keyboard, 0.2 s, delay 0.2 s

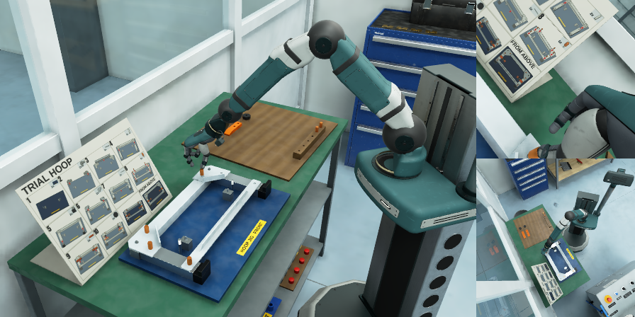R -131 829 1219, 1 100 0, -96 1 28, 10, tips 15 29 124, 15 65 125, 6 43 72. Base. Camera 1746, 0 55 83, 100 -1 0

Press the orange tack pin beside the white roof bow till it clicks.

> d1 f9 x1 middle 0 1 2
